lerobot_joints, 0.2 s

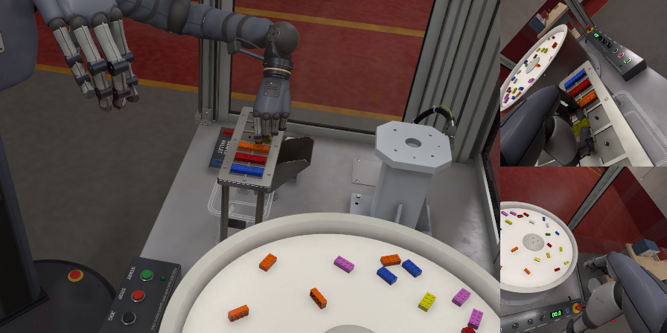R joints 118 10 -80 65 -102 94 -126, 610 -11 1380, 0 0 -100, 100 0 0, 96, tips 15 -12 123, 21 106 124, 4 106 125, -13 107 122, -28 104 102. L joints -8 58 19 94 94 -78 -60, 429 456 970, 5 -6 -100, -60 79 -8, 4, tips 18 -33 106, 18 -60 108, 6 -45 63, -10 -43 56, -22 -41 51. Torso joints 782. Base. Camera 1146 -297 1721, -55 56 -62, 68 73 6
{"right_j1.pos": 118.1, "right_j2.pos": 10.2, "right_j3.pos": -79.7, "right_j4.pos": 65.1, "right_j5.pos": -101.6, "right_j6.pos": 94.1, "right_j7.pos": -126.3, "right_grip.pos": 100, "right_thumb_x.pos": 14.9, "right_thumb_y.pos": -12.0, "right_thumb_z.pos": 123.1, "right_index_x.pos": 21.1, "right_index_y.pos": 105.6, "right_index_z.pos": 124.2, "right_middle_x.pos": 4.0, "right_middle_y.pos": 106.3, "right_middle_z.pos": 125.3, "right_ring_x.pos": -12.5, "right_ring_y.pos": 106.7, "right_ring_z.pos": 121.6, "right_little_x.pos": -28.1, "right_little_y.pos": 104.3, "right_little_z.pos": 102.2, "left_j1.pos": -8.2, "left_j2.pos": 57.9, "left_j3.pos": 19.0, "left_j4.pos": 94.0, "left_j5.pos": 94.0, "left_j6.pos": -78.1, "left_j7.pos": -60.0, "left_grip.pos": 4, "left_thumb_x.pos": 17.8, "left_thumb_y.pos": -33.3, "left_thumb_z.pos": 106.4, "left_index_x.pos": 18.1, "left_index_y.pos": -59.6, "left_index_z.pos": 108.1, "left_middle_x.pos": 6.4, "left_middle_y.pos": -45.3, "left_middle_z.pos": 62.6, "left_ring_x.pos": -9.9, "left_ring_y.pos": -43.0, "left_ring_z.pos": 55.8, "left_little_x.pos": -21.6, "left_little_y.pos": -41.3, "left_little_z.pos": 51.0, "t1.pos": 782.5, "forward.pos": 0.0, "left.pos": 0.0, "turn_left.pos": 0.0}

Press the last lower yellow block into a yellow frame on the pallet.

{"right_j1.pos": 118.1, "right_j2.pos": 10.1, "right_j3.pos": -79.7, "right_j4.pos": 64.9, "right_j5.pos": -101.6, "right_j6.pos": 94.1, "right_j7.pos": -126.4, "right_grip.pos": 100, "right_thumb_x.pos": 14.9, "right_thumb_y.pos": -12.0, "right_thumb_z.pos": 123.1, "right_index_x.pos": 21.1, "right_index_y.pos": 105.6, "right_index_z.pos": 124.3, "right_middle_x.pos": 3.9, "right_middle_y.pos": 106.3, "right_middle_z.pos": 125.3, "right_ring_x.pos": -12.6, "right_ring_y.pos": 106.7, "right_ring_z.pos": 121.6, "right_little_x.pos": -28.2, "right_little_y.pos": 104.3, "right_little_z.pos": 102.2, "left_j1.pos": -8.0, "left_j2.pos": 58.1, "left_j3.pos": 18.7, "left_j4.pos": 94.1, "left_j5.pos": 93.9, "left_j6.pos": -78.2, "left_j7.pos": -59.6, "left_grip.pos": 0, "left_thumb_x.pos": 19.8, "left_thumb_y.pos": -54.0, "left_thumb_z.pos": 93.5, "left_index_x.pos": 22.5, "left_index_y.pos": -39.4, "left_index_z.pos": 94.4, "left_middle_x.pos": 6.4, "left_middle_y.pos": -45.4, "left_middle_z.pos": 62.5, "left_ring_x.pos": -10.0, "left_ring_y.pos": -43.5, "left_ring_z.pos": 55.5, "left_little_x.pos": -21.2, "left_little_y.pos": -41.3, "left_little_z.pos": 51.0, "t1.pos": 782.4, "forward.pos": 0.0, "left.pos": 0.1, "turn_left.pos": 0.0}
